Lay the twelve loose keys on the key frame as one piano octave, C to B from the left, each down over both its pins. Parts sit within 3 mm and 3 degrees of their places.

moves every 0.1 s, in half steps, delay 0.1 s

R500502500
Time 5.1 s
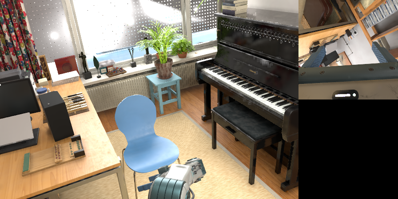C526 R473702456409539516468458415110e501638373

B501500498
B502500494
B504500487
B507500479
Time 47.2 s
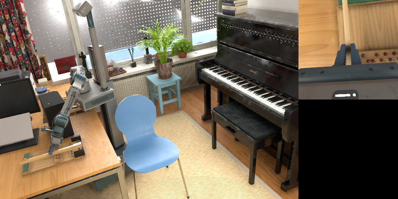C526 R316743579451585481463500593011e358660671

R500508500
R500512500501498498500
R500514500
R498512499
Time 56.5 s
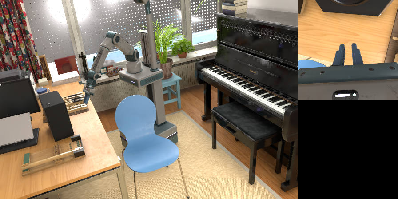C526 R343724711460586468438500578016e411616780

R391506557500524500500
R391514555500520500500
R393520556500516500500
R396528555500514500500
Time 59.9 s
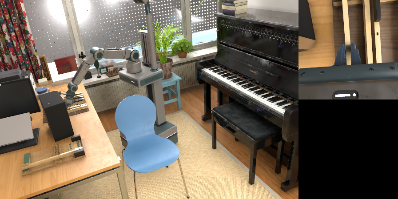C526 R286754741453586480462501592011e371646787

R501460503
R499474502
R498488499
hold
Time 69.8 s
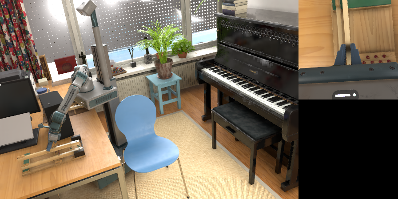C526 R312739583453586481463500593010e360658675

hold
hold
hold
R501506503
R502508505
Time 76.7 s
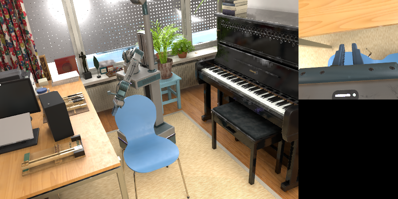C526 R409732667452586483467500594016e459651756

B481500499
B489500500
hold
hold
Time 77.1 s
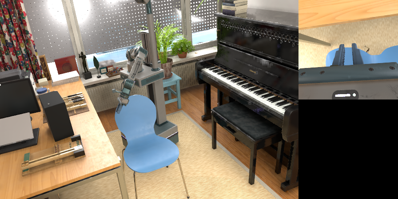C526 R416732673452586483467500594016e466650762

R492502510
R483498521
R469492537
R450492554500496500500
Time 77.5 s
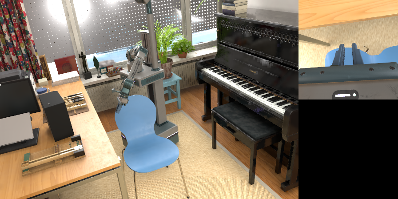C526 R414732675452586483467500594016e467648762

R433490571501488498500
R420488581501478498500
R412486584503466497500
R411490584505456493500
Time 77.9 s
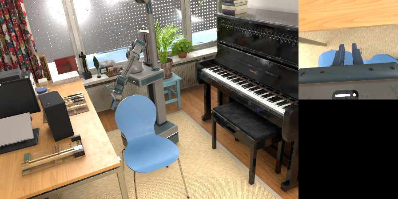C526 R400729689454586478458501591016e462633768

R411492584505456491500
R408492585508462490500
R410492586510478491500
R409492587511494489500
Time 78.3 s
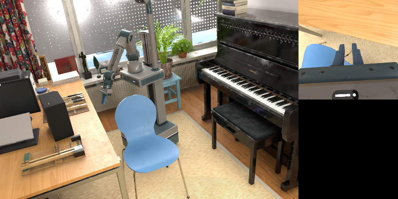C526 R381727707467589470433500574016e435614778

R409492587511512489500
R406492590509526488500
R407498589508532490500
R405502588505532491500
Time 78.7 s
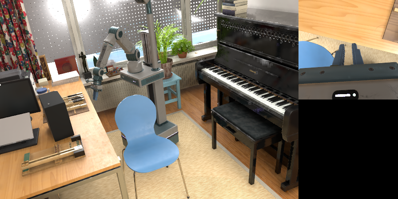C526 R361725726473594478438500578016e417608787

R405510588505528493500
R404516590504524495500
R405524586503518497500
R406532584501514498500
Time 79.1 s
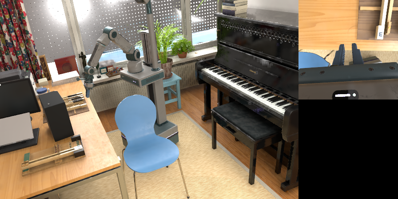C526 R340726746474596487456500590016e405609793

R410542579501510498500
R418550576
R436558557500502500500
R455560541
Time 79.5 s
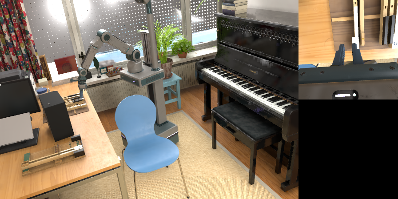C526 R321735763475596490462500593016e389615799

R478548519
R491532507
R497516501
hold
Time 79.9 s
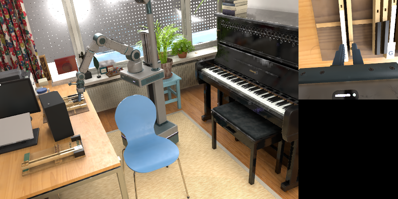C526 R314745769475596490463500593016e381621800

R500502500
hold
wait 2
R499502502
R499502504
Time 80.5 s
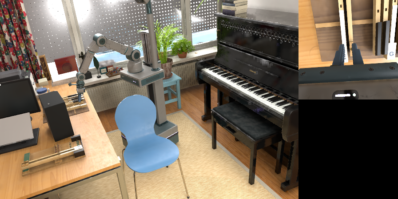C526 R314745769475596490463500593016e380622800

hold
hold
hold
R497508503
R494516504
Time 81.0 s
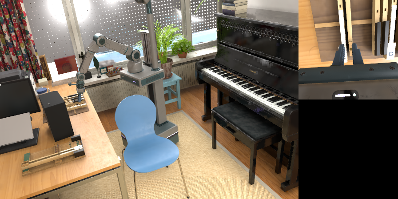C526 R314745769475596490463500593016e380622800

R492528505500502500500
R492534503
R495532502
R497522501
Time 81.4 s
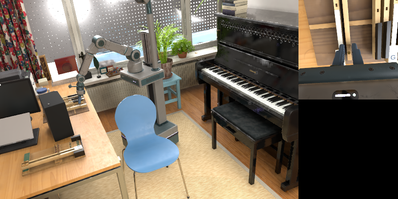C526 R313751770475596490464500593016e378625800

R500512500
hold
R501502498
R501502498500500500484
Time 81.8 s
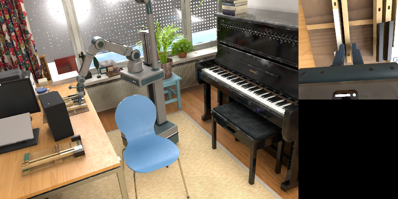C526 R312753770474596490464500593016e376627800

hold
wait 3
R499500502
R499500504
R498500506
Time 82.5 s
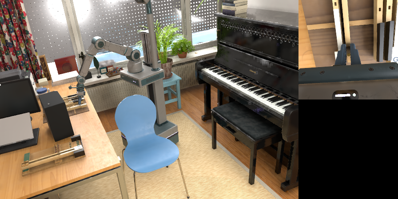C526 R312753770475596490464500593009e376627800

R497500507
R496500511
R496502511
R497504507
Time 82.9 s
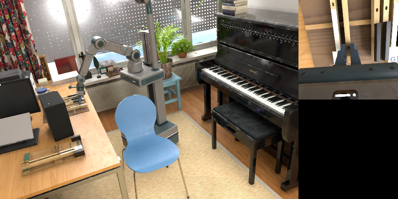C526 R312753772475596490464500593009e376627801

hold
R500504500
R500504500500500500510
R500502500500500500507
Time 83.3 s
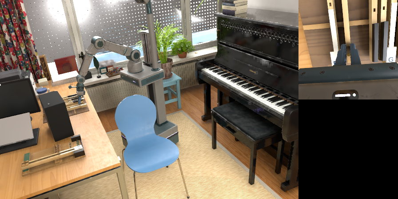C526 R311753773475596490464500593009e375627801

hold
hold
hold
R500492500
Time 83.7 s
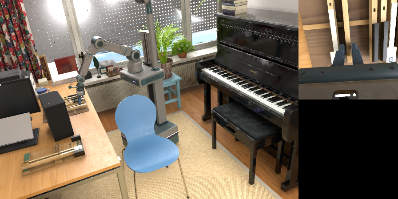C526 R311753773475596490464500593016e375627801

R498480499
R489468494499500504500
R476462484498500506500
R451474466496500511500
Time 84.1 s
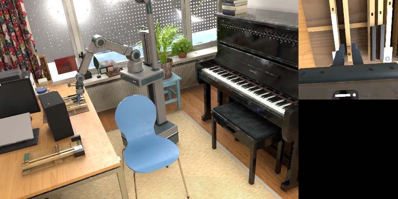C526 R310748772473596489464500593016e377625802

R429492452494500515500
R418502445494500517500
R418500445493500519500
R425498450493500519500
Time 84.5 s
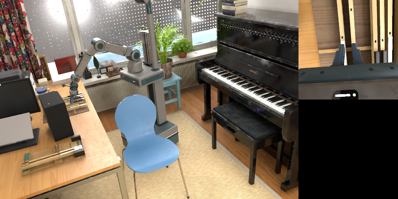C526 R295745762463592486464500593016e375630799

R435500456494500515500
R454502468496500511500
R473502481497500507500
R486500491
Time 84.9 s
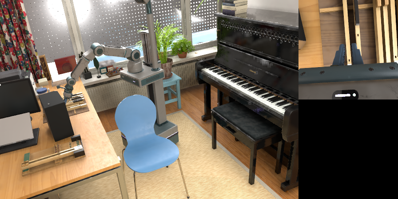C526 R283745754455588483464500593016e372640795

hold
R499500502
hold
R499502502
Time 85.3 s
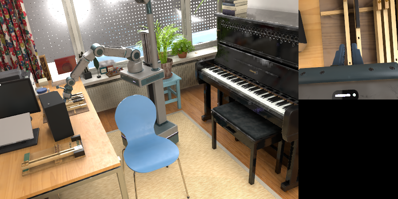C526 R281745753454587482464500593016e372641794

R500508500
R500516500
R500526500498500499500
R500536500
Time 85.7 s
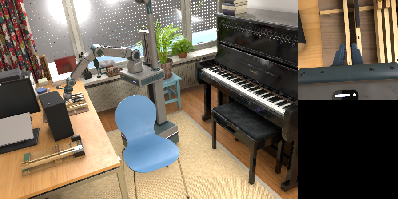C526 R282747753454587482464500593016e372642794

R500542500
R501540498
R500530500
R501518498499500502500
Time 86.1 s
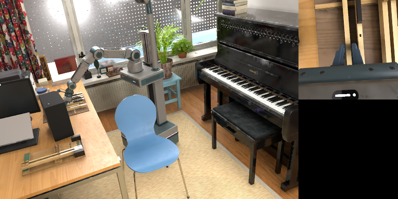C526 R282755753454587482464500593016e370647794

R500510500
R503506499
R500502500
R500500500500500500484
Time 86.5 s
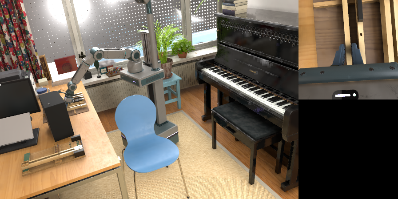C526 R282756753453586481464500593016e369649793

R499500502
R499502502
hold
hold
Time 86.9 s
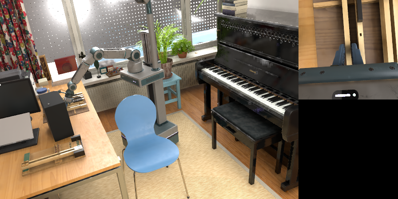C526 R282756753453586481464500593016e369649793

hold
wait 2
R500500500
R501492498
R501480498
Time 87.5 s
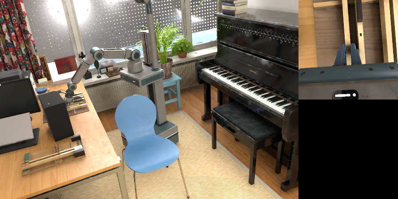C526 R282756753453586481464500593011e369649793

R502464501
R501454503
R499458502
R499472502
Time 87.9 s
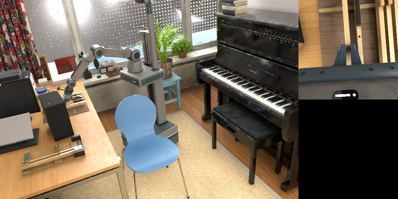C526 R282747753453586481464501593011e371643794

R499490502
hold
hold
R500500500
hold
